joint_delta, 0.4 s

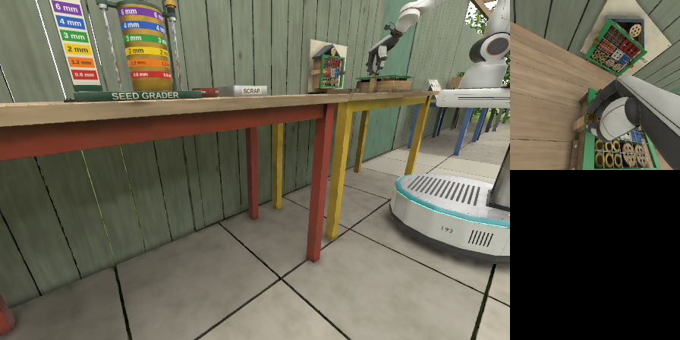R joints -23 -10 130 -58 48 65, 524 101 919, 4 -2 -100, 91 -41 4, 16, tips 21 47 176, 34 83 178, 9 86 179, -14 61 79, -31 60 72. Torso joints 399. Base. Camera -27 1587 807, 70 -63 -33, -67 -74 -2

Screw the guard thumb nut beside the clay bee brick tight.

R433650342414877723484t501515496i498492497m500487494r500500500l501499500 B500500500
